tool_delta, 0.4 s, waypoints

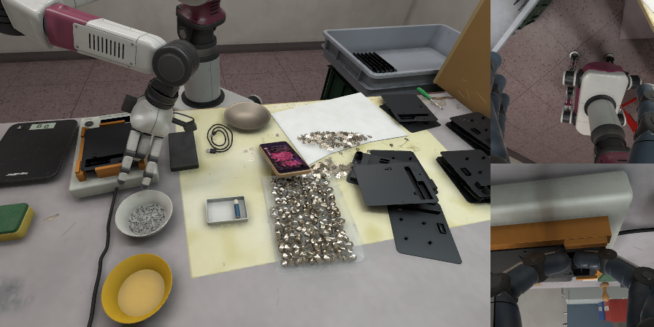R -236 426 444, -51 85 -13, 27 1 -96, 3, tips 0 -12 129, 23 93 137, 0 9 131, -23 92 138. L 337 166 992, 0 100 0, -57 0 -82, 126, tips 0 76 145, 23 -74 147, 0 -74 147, -23 -74 147. Camera 489, 3 72 70, 100 -4 0

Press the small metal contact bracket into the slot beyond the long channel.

R500500500500500500497t500502498i500501500m500495497r500500500 L500500500
